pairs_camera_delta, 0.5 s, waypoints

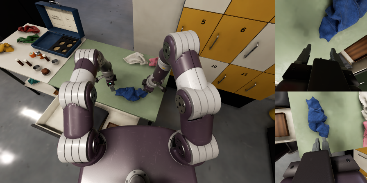R 48 -23 848, -27 23 94, 27 -91 30, 11. L -197 -43 957, 0 49 87, 25 84 -48, 67. Base. Head 0 60. Camera 1029, 0 -50 -87

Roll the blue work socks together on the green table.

R: position x=+0 y=+0 z=+0 rotation rx=-0.1 ry=-0.1 rz=+0.0 | L: position x=+12 y=+7 z=+12 rotation rx=-0.2 ry=-9.2 rz=-16.8 grip=-8 | base forward=+0 left=+0 turn_left=+0.0
